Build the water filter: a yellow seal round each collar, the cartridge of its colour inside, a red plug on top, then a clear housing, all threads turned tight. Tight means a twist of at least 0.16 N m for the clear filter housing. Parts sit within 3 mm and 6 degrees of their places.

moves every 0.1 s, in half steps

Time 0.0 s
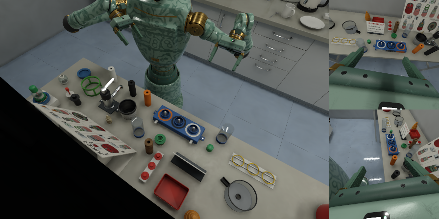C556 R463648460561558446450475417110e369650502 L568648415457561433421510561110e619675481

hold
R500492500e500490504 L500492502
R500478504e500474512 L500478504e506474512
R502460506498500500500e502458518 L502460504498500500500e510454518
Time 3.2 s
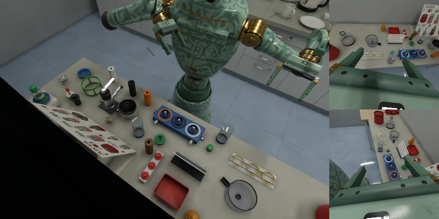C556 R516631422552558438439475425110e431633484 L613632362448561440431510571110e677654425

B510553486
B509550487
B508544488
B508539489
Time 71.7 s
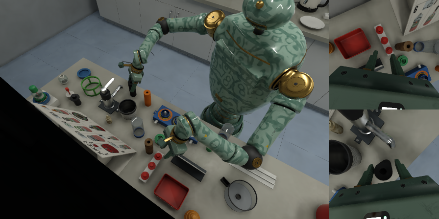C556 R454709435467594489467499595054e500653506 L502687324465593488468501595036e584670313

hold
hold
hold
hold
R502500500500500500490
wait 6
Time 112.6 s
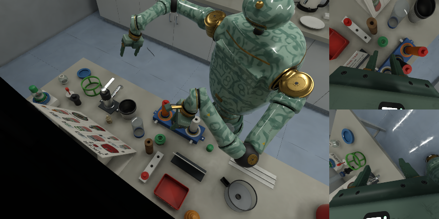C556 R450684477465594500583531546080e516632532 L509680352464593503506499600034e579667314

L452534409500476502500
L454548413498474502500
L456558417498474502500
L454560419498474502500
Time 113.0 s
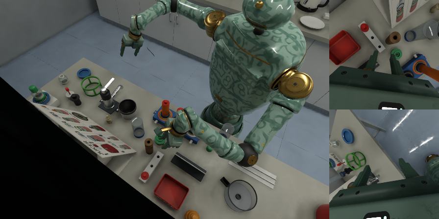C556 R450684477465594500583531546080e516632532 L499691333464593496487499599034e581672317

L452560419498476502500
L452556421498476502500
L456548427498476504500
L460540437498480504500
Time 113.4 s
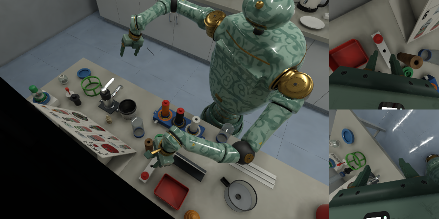C556 R450684477465594500583531546080e516632532 L490702317465593489471500596034e579672319

L467534449498484502500
L473528463498486502500
L486516482
hold
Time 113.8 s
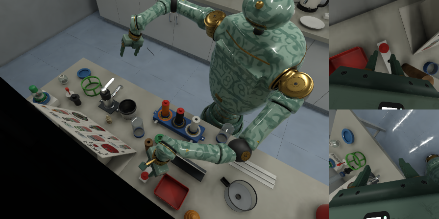C556 R450684477465594500583531546080e516632532 L485707310465593486463500593034e576670321

L500498500
hold
hold
L494512498500498502500
L486526496
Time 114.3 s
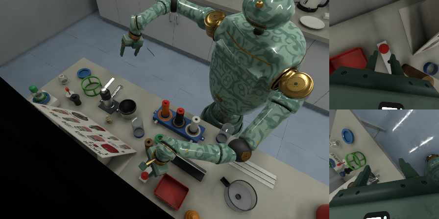C556 R450684477465594500583531546080e516632532 L485707310464592486463500593034e576670321

L484532494
L484530494
L488528496
L492524496
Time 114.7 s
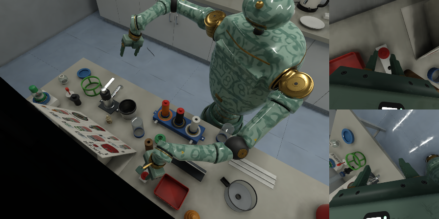C556 R450684477465594500583531546080e516632532 L481714309464592486463500593034e573670323

L494520498500498500500
L494514498
hold
L500502500
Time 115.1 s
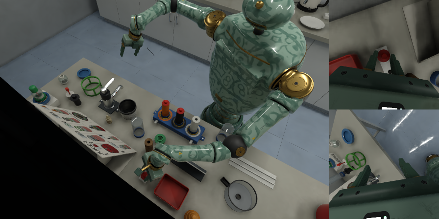C556 R450684477465594500583531546080e516632532 L480718308465592486462500593034e572669325

hold
hold
L502498500500500500466
hold
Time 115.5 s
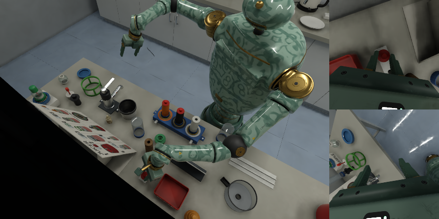C556 R450684477465594500583531546080e516632532 L480718308465592485462500593016e572669325

hold
hold
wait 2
L502472502
L506444504500502502500
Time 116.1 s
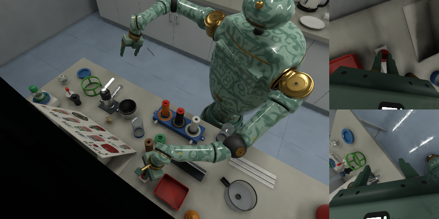C556 R450684477465594500583531546080e516632532 L480717308465592486462500593014e572669324

L522422515
L541414529500504502500
L553410539500504500500e528512483
L559412542500504498500e520508487
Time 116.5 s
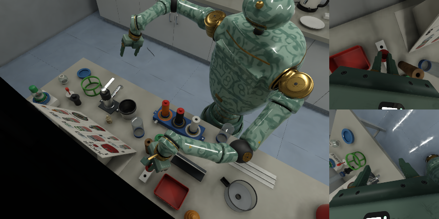C556 R450684477465594500583531546080e516632532 L487698314462591486464499593014e577671320

L559424542500504498500
L555436541502504496500
L547450535502504496500
L535462525
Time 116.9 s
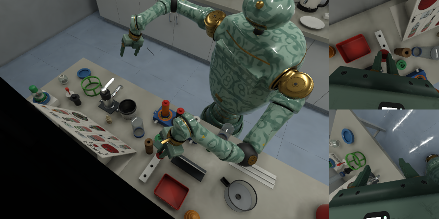C556 R450684477465594500583531546080e516632532 L499684322463592487467500594014e581670316

L520478515
hold
hold
hold
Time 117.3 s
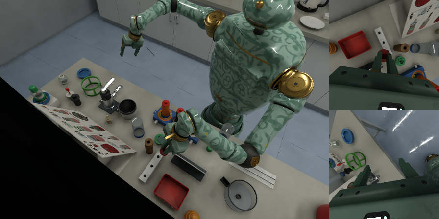C556 R450684477465594500583531546080e516632532 L501682324463592487467500594014e581669315

hold
B500497502
B500493506
B500488512
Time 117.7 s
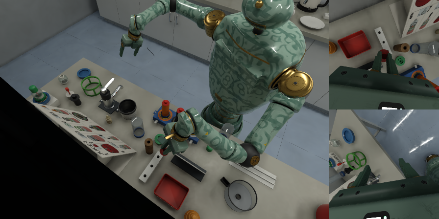C556 R448684477465594500583531547080e514632532 L501681324463592487466500594014e581669316

B500483516
B500478521
B501473525
B501469529
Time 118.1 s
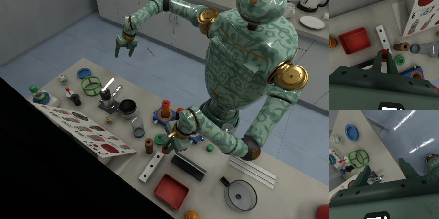C556 R440684475465594498579531553080e504632534 L504681326464592485460500591014e584669322

B501464533
B501460537
B502456541
B502453544
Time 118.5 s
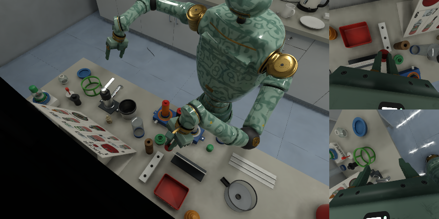C556 R427684470466594494573531561080e484632535 L507681329466592481449500586014e587669333

B502450547
B502447550
B502445552
B503443554
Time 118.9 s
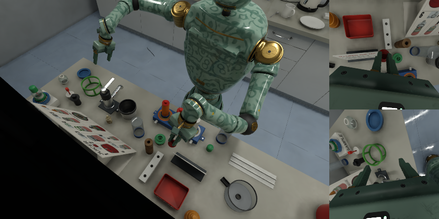C556 R410684461467594489563531572080e458632534 L510681333470592476437500578014e589669350

B503441554
B503440555
B503440556
B503439557
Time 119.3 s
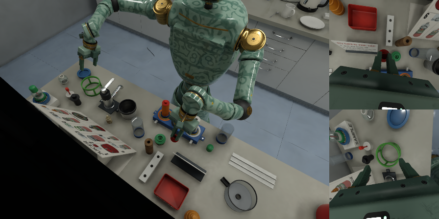C556 R393684448469594483550531581080e428632529 L513681339474592471425500566014e588669368

B503439557
B503439557
B503441556
B503442554
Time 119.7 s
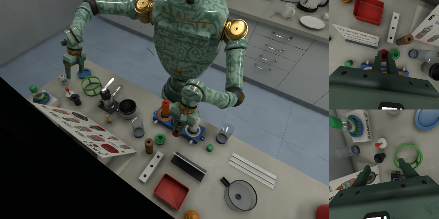C556 R379684432473594478535531588080e400632518 L516681345479592467415500552014e584669386

B503444553
B502446550
B502449548
B502452545
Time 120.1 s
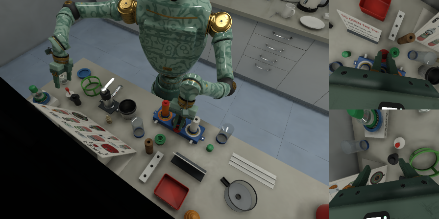C556 R369684417476594475522531593080e376632504 L516681351485592464408500539014e578669402

B502455542
B501458539
B501463535
B501467531
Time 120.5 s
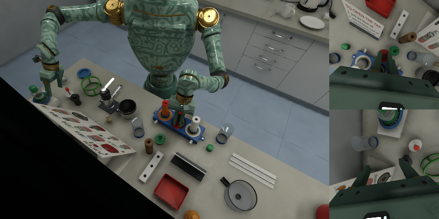C556 R363684406479594472513531594080e359632491 L517681355488592463405500530014e572669414

B501471527
B500476522
B500481518
B500485514
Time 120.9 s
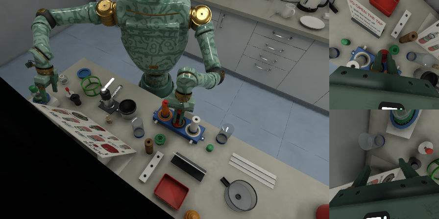C556 R359684397481594471505531595080e350632482 L517681358491592462403500522014e568669420

B500490509
hold
hold
hold
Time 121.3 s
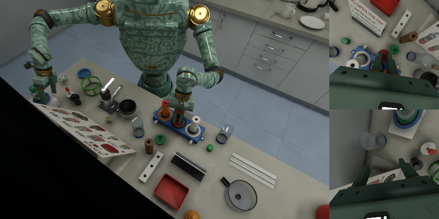C556 R359684395481594471504531595080e348632480 L517682358491592462402500521014e566669422

hold
hold
hold
hold
L520484515502500500500
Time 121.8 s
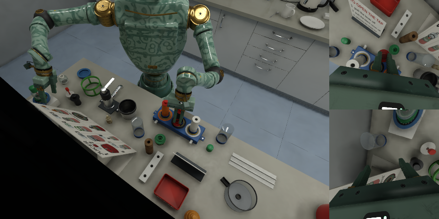C556 R359684395481594471504531595080e348632480 L517682358491592462402500521014e566669422

L541470533504500500500
L559466546506500498500
L569472552
L575490546
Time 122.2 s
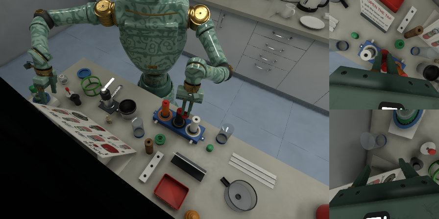C556 R359684395481594471504531595080e348632480 L528676367492593464402500521014e580664424

L577508534498498500500e561514548
L567518522
L550518513496500500500
L528512505
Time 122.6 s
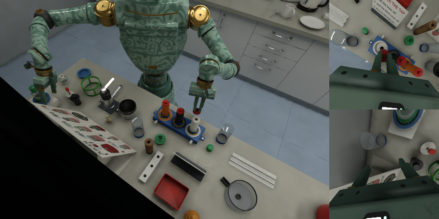C556 R359684395481594471504531595080e348632480 L541678372492592463402499521014e590668434

hold
L500500500500498498500
L500498500
L500498502500500500500
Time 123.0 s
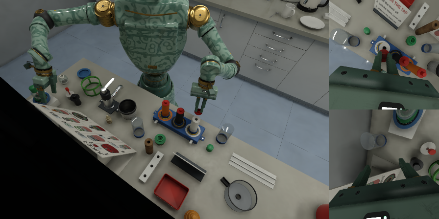C556 R359684395481594471504531595080e348632480 L542679372493592462402500520014e591668435

hold
hold
hold
L498502490
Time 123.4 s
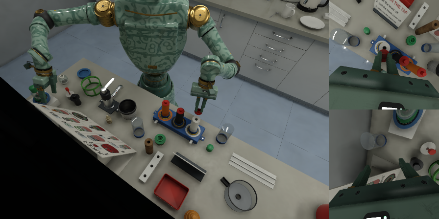C556 R359684395481594471504531595080e348632480 L542679372492592463402500520014e591668435

L495506480
L493508476
L493508480
L496508486
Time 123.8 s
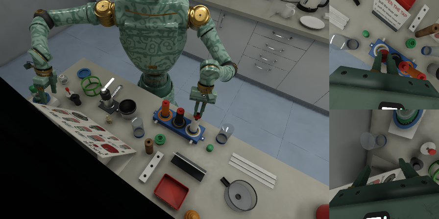C556 R359684395481594471504531595080e348632480 L541681367492592463402500521014e587669433

L498508494
L500508498
L500510500
L500510500e492514506
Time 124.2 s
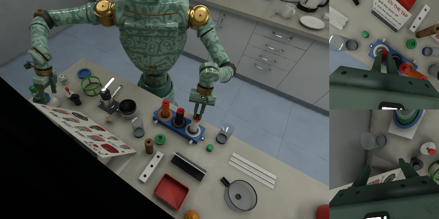C556 R359684395481594471504531595080e348632480 L541683367492592463402500521014e586671433

L500508500
L500506502
hold
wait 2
L502504500
